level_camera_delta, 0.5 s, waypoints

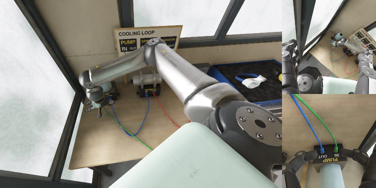R -241 588 417, -15 92 35, -97 -7 -22, 46, tips 0 -33 129, 23 101 131, 0 31 130, -23 98 133. L -263 -52 -104, -30 62 73, 70 -38 61, 126, tips 0 76 145, 23 -74 147, 0 -74 147, -23 -74 147. Base. Head -36 49. Camera 1569, 0 75 66, 100 0 0

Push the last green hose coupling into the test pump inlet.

done
